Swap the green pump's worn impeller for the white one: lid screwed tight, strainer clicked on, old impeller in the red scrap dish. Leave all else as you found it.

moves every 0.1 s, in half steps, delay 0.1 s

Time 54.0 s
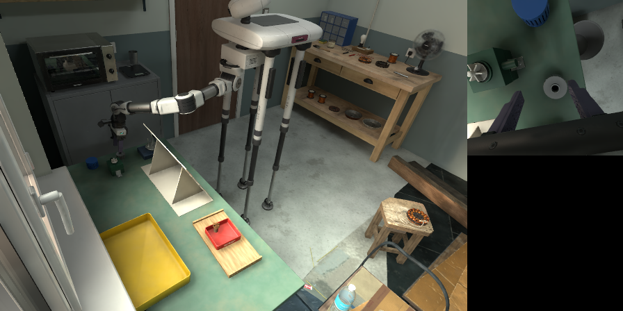C537 R363747576492599489447505584070e456669570

R503536516524522482500
R503522508513512489500
R502508502504504496500
hold
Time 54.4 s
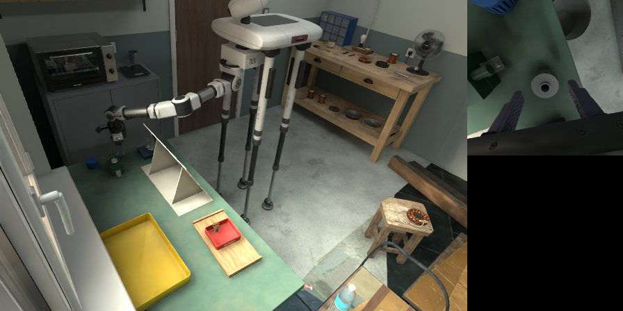C537 R364752578500600500456500590070e452674574

hold
hold
R500504500500500500493
R502522500
R502544500500500500489
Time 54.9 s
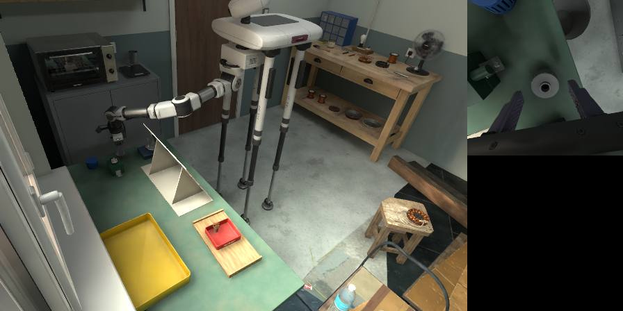C537 R364754578500600500456500590067e452675574

R502548502
R500538502
R500520500
hold
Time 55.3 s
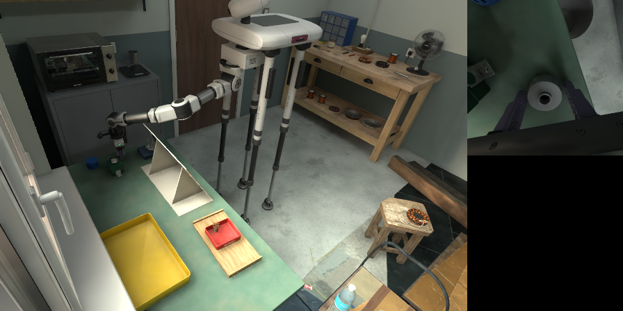C537 R364762578500600501456500590059e451679575

hold
R500500500498500500476
hold
R500500500500500500500
hold
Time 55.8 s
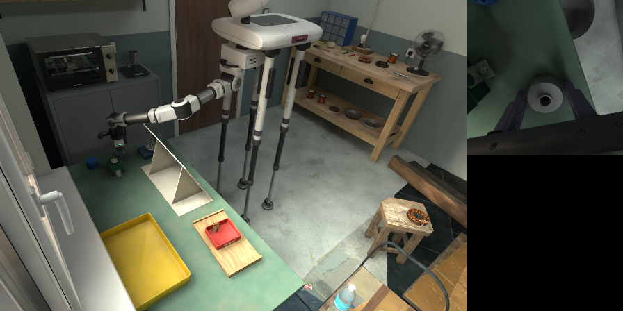C537 R364762578500600500456500590049e451679575

R500500500
hold
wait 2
R500466500500488500500
R500434498500472500500
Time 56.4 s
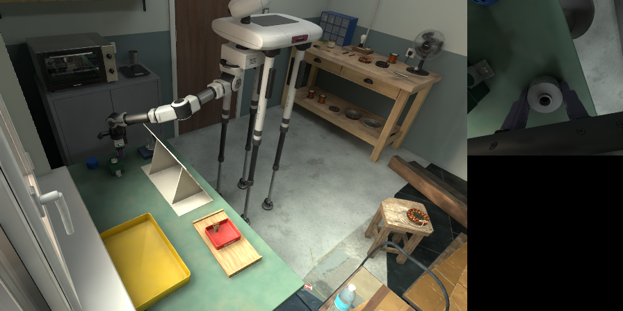C537 R364759579500600500453500588046e451678575

R501420490500448500500
R501426484500424500500
R502438474500414498500
R503448464500412498500
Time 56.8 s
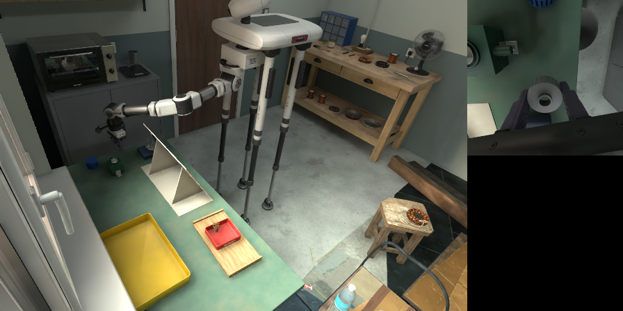C537 R364744575500600500416500555046e453669572

R504458454500412500500
R505464448500412500500
R505472444500412500500
R505476444498414500500
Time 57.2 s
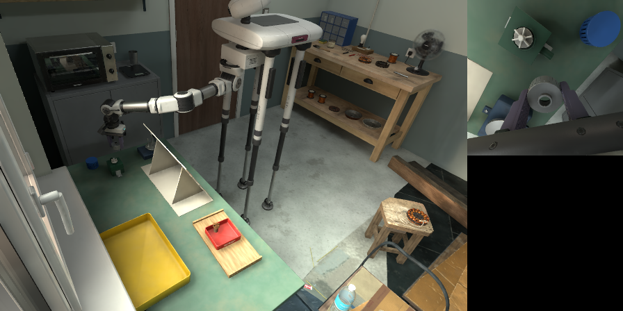C537 R365736564500600501400500492046e455665570

R507482444498414498500
R507486446500412498500
R505492450500412500500
R504498456498412500500
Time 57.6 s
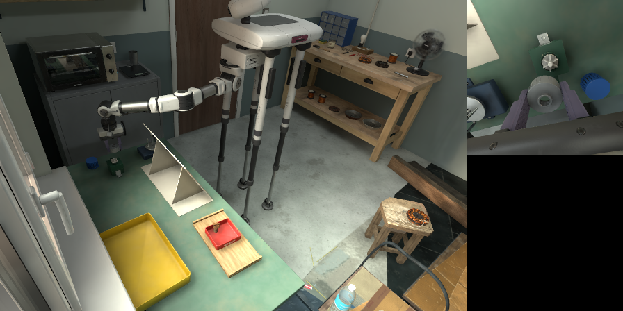C537 R366732553500600501425500433046e455664571

R503506466498412500500
R502512476498416500500
R501522486500430500500
R501530494500448500500
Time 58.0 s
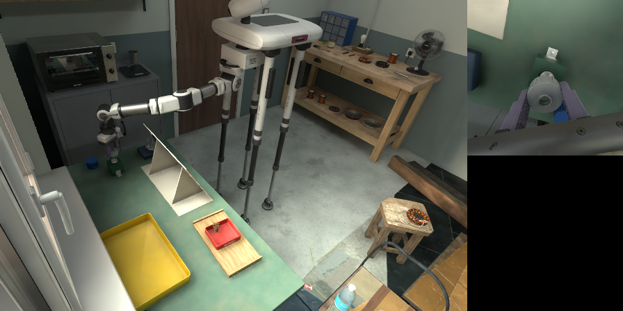C537 R367735547500600500476500403046e454665572

R500522498500472500500
R500508500500490500500
hold
hold
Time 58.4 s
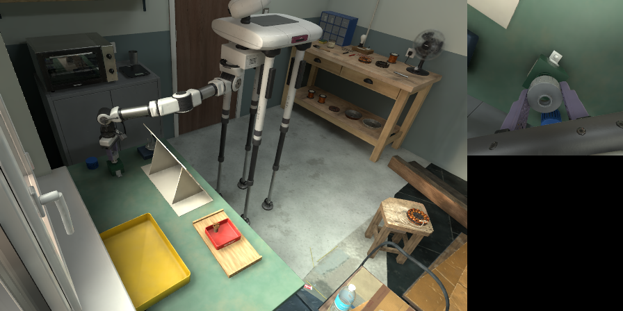C537 R367738547500600500489500401046e453667572

R500520500
R498540500
R498538502
R498522502
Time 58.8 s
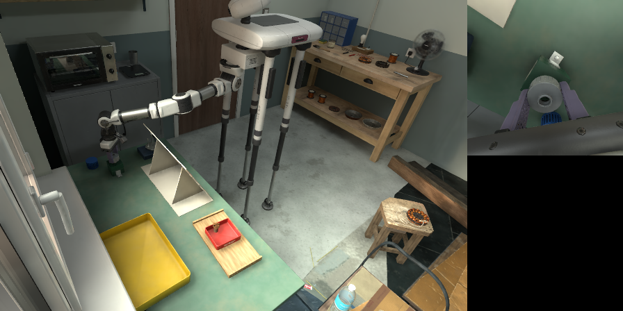C537 R367744547500600500489500401046e452670573

R500508500
hold
hold
hold
R500504500
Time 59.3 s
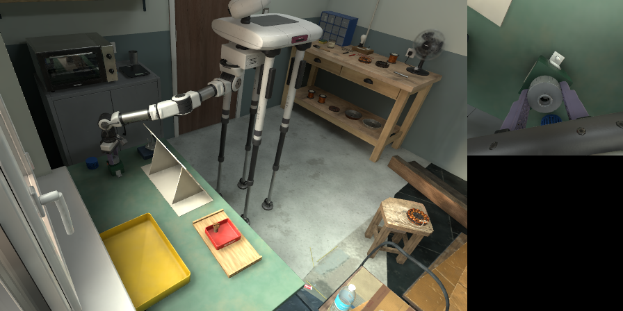C537 R367745547500600500489500401046e452671573

R500508500
hold
R500500500
hold
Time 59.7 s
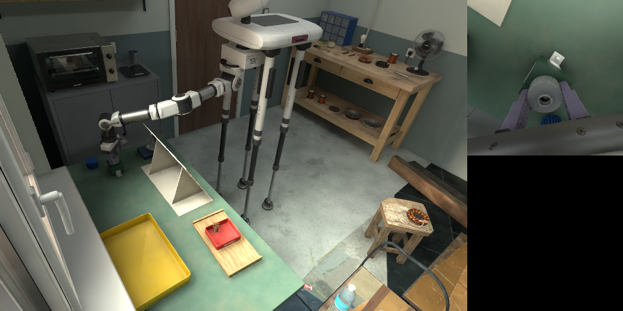C537 R367745547500600500489500401046e452671573

hold
hold
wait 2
R500500500500544500500
R500500500500590500500
